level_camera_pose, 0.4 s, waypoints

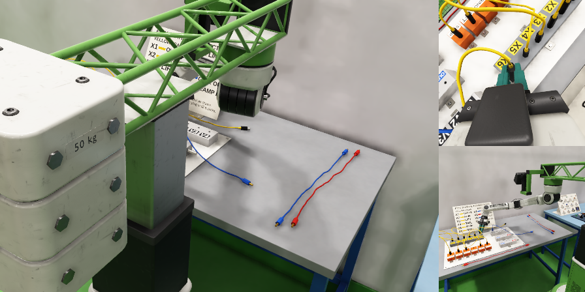R -191 892 1720, -68 71 -21, -30 -1 95, 15. Base. Camera 1813, 4 53 85, 100 -8 0
R452723680432571479470499595015 B500500500

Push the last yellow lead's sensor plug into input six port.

R452725680432571479470499595000
